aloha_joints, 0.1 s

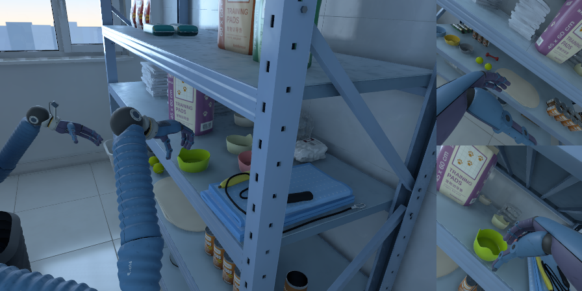R joints 92 38 -46 121 -134 86 -123, 750 -85 97, 39 25 -89, 89 14 43, 51, tips 15 8 144, 23 73 142, 6 73 142, -10 74 137. L joints 9 50 42 144 72 -81 100, 518 404 -26, 46 -79 -40, -75 -59 30, 116, tips 15 27 139, 23 -111 142, 6 -111 142, -11 -111 137. Torso joints 138. Camera 430 -984 532, 43 81 -40, 89 -45 4
[0.153, 0.866, 0.725, 2.517, 1.256, -1.407, 1.747, 1.00, 0.015, 0.027, 0.139, 0.023, -0.111, 0.142, 0.006, -0.111, 0.142, -0.011, -0.111, 0.137, 1.609, 0.658, -0.805, 2.112, -2.343, 1.505, -2.141, 0.43, 0.015, 0.008, 0.144, 0.023, 0.073, 0.142, 0.006, 0.073, 0.142, -0.010, 0.074, 0.137, 0.138]

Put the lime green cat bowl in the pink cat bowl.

[0.153, 0.866, 0.725, 2.519, 1.255, -1.407, 1.747, 1.00, 0.015, 0.027, 0.139, 0.023, -0.111, 0.142, 0.006, -0.111, 0.142, -0.011, -0.111, 0.137, 1.668, 0.600, -0.877, 2.063, -2.373, 1.548, -2.211, 0.44, 0.015, 0.008, 0.144, 0.023, 0.074, 0.142, 0.006, 0.074, 0.142, -0.010, 0.074, 0.137, 0.139]
